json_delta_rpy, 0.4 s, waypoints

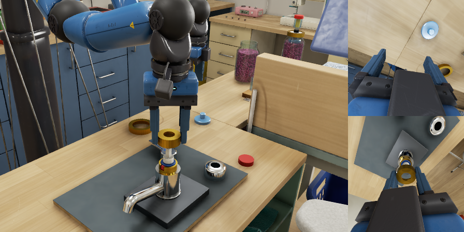R 641 -431 166, 0 0 -100, 89 45 0, 44. L 532 22 101, 0 0 -100, 0 -100 0, 94. Base. Camera 865 -967 499, -33 83 -45, 92 38 3

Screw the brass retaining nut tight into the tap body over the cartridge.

{"right": {"position": {"x": -0.8, "y": -0.6, "z": -4.4}, "rotation": {"roll": 0.0, "pitch": -0.1, "yaw": -0.2}, "grip": 0.36}, "left": {"position": {"x": -0.4, "y": 0.0, "z": 0.3}}, "base": {"forward": -0.1, "left": -0.1, "turn_left": 0.0}}
